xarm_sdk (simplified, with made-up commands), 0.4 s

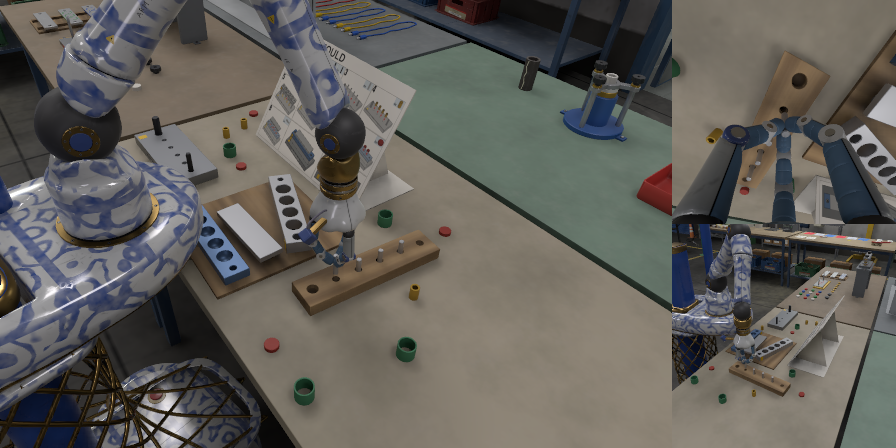R 320 -276 81, 0 -1 -100, 33 95 -1, 4, tips 0 -8 146, 9 5 146, -10 5 146. Base. Camera -172 -701 707, 58 50 -64, 68 -73 3
arm.set_servo_cartesian([320.2, -276.1, 80.8, -179.4, 0.5, 161.0])
arm.set_gripper_position(22)
arm.move_thumb(0.0, -8.0, 145.8)
arm.move_index(9.3, 4.6, 146.1)
arm.move_middle(-9.8, 5.3, 145.9)
base.move(0.0, 0.0, 0.0)

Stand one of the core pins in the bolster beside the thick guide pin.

arm.set_servo_cartesian([332.2, -208.2, 96.0, -179.5, 0.3, 161.0])
arm.set_gripper_position(16)
arm.move_thumb(0.0, 6.2, 137.2)
arm.move_index(-10.5, -5.1, 133.4)
arm.move_middle(9.2, -4.8, 132.9)
base.move(-0.1, -0.1, 0.0)
